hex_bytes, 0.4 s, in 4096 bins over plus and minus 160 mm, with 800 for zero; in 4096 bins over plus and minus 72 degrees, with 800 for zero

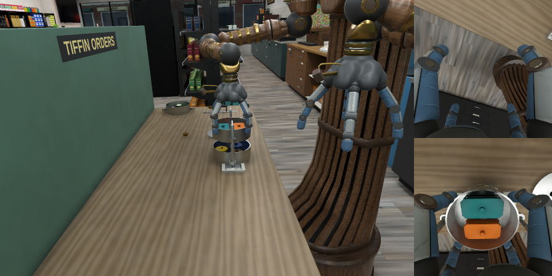R 82 388 1087, 1 100 0, 74 0 67, 153, tips 0 -87 179, 85 -1 179, 1 86 179, -88 0 179. L 344 259 665, 0 100 0, -91 0 41, 195, tips 0 110 179, 110 0 179, 0 -110 179, -110 0 179. Base. Camera 537, -2 38 93, 100 5 0

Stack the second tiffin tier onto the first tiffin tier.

7FC80E9F18008008004AC800800800800800800800800800800800800800800800800800800000800800800800800800800800800800800800800800800
